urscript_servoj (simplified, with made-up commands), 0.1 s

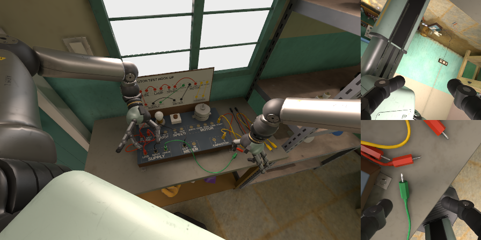R joints 102 21 -128 97 -55 7 -85, 523 -131 57, 0 0 -100, -35 -94 0, 60, tips 0 -45 145, 23 101 130, 0 33 143, -23 101 131. L joints 109 58 -132 102 -72 68 -78, 336 250 215, -63 -63 -45, 77 -54 -33, 53, tips 0 43 145, 23 -99 132, 0 -28 147, -23 -100 131. Torso joints 781. Base. Head 22 50. Camera 127 30 683, 59 24 -77, 38 -93 0
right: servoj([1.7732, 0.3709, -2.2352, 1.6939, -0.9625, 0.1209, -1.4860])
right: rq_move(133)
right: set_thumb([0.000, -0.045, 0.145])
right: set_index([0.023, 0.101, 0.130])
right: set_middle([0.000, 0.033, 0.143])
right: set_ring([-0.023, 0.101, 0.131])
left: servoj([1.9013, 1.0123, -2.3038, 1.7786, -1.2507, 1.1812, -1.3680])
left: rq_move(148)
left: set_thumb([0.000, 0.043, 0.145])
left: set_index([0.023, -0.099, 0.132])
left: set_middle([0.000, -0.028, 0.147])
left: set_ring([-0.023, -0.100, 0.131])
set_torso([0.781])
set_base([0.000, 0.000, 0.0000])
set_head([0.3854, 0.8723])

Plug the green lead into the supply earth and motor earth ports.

right: servoj([1.7415, 0.3799, -2.2103, 1.6797, -0.9847, 0.0946, -1.5044])
right: rq_move(114)
right: set_thumb([0.000, -0.045, 0.144])
right: set_index([0.023, 0.104, 0.129])
right: set_middle([0.000, 0.042, 0.144])
right: set_ring([-0.023, 0.103, 0.130])
left: servoj([1.9038, 1.0133, -2.3037, 1.7802, -1.2528, 1.1822, -1.3684])
left: rq_move(184)
left: set_thumb([0.000, 0.032, 0.145])
left: set_index([0.023, -0.103, 0.129])
left: set_middle([0.000, -0.020, 0.147])
left: set_ring([-0.023, -0.103, 0.129])
set_base([0.000, 0.000, -0.0003])
